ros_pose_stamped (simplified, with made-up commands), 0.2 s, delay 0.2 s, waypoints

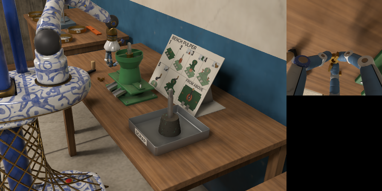R 434 331 851, -3 6 -100, 0 -100 -6, 12, tips 0 -14 147, 11 7 145, -13 9 146. Base. Camera -77 -1374 1564, 34 82 -46, 92 -39 -1
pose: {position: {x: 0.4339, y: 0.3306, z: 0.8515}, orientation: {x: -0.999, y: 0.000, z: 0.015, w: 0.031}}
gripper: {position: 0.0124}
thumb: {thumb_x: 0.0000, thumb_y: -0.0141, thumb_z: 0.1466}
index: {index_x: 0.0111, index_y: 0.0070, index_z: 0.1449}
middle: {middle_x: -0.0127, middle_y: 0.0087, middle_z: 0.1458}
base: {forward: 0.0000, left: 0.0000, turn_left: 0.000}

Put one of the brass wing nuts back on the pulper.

pose: {position: {x: 0.4442, y: 0.2187, z: 0.9846}, orientation: {x: -0.998, y: 0.056, z: 0.013, w: 0.027}}
gripper: {position: 0.0000}
thumb: {thumb_x: 0.0000, thumb_y: -0.0028, thumb_z: 0.1412}
index: {index_x: 0.0024, index_y: 0.0015, index_z: 0.1398}
middle: {middle_x: -0.0013, middle_y: -0.0018, middle_z: 0.1388}
base: {forward: -0.0001, left: 0.0000, turn_left: 0.000}
